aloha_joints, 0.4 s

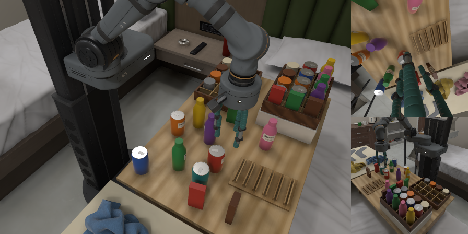R joints 48 -58 36 91 -16 63 -120, 564 -45 969, 0 1 -100, 92 38 0, 58. Torso joints 787. Base. Camera 719 -603 1562, -38 62 -69, 85 53 0
[0.835, -1.004, 0.630, 1.580, -0.284, 1.092, -2.095, 0.45, 0.787, 0.000, 0.000, 0.000]

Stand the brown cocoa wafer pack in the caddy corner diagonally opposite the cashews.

[0.772, -0.729, 0.802, 1.305, -0.334, 1.219, -2.161, 0.43, 0.787, 0.000, 0.000, 0.000]
